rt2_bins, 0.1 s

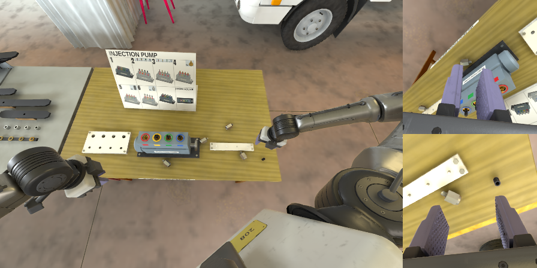R 218 -400 148, 1 0 -100, -82 -57 -1, 59. L 424 204 319, 0 0 -100, 100 -2 0, 20. Base. Camera 207 -33 791, 31 -22 -93, -57 -82 0

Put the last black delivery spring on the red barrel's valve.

0 118 125 113 128 128 128 95 128 128 128 128 128 128 201 128 128 128
